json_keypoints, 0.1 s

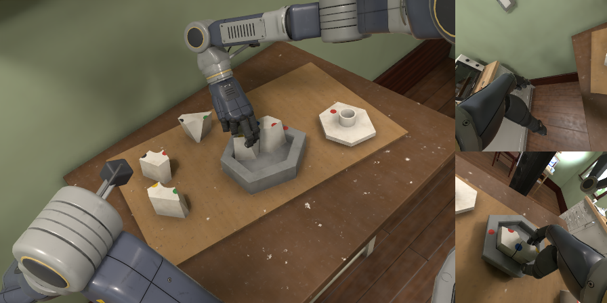R 468 -329 84, -2 1 -100, -68 73 2, 47, tips 15 16 124, 24 76 125, 6 79 125, -10 42 57, -22 41 51. L 523 174 265, 0 0 -100, -100 0 0, 96, tips 15 12 123, 21 -106 124, 4 -106 125, -13 -107 122, -28 -104 102. Base. Camera 184 305 755, 33 -61 -72, -93 -33 -14
{"right": {"points": [469.8, -329.7, 204.2, 490.4, -353.3, 83.7, 444.9, -304.8, 84.8], "thumb": [15.2, 15.7, 124.4], "index": [24.3, 75.5, 125.4], "middle": [6.2, 78.9, 125.5], "ring": [-10.1, 41.6, 56.8], "little": [-21.6, 41.3, 51.5]}, "left": {"points": [523.4, 173.4, 385.2, 465.1, 173.5, 265.3, 581.1, 173.6, 265.1], "thumb": [15.0, 12.0, 123.1], "index": [21.1, -105.7, 124.2], "middle": [4.0, -106.2, 125.3], "ring": [-12.6, -106.9, 121.5], "little": [-28.2, -104.4, 102.2]}, "base": [0.0, 0.0, 0.000]}

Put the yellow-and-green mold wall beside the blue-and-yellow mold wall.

{"right": {"points": [469.5, -329.7, 204.4, 491.4, -354.7, 83.8, 443.2, -303.4, 85.0], "thumb": [15.4, 14.8, 124.4], "index": [24.2, 79.4, 125.3], "middle": [6.2, 80.2, 125.4], "ring": [-10.1, 40.6, 64.8], "little": [-21.6, 40.3, 55.4]}, "left": {"points": [523.0, 173.4, 385.4, 464.9, 173.4, 265.4, 580.9, 173.5, 265.3]}, "base": [-0.2, 0.1, 0.000]}
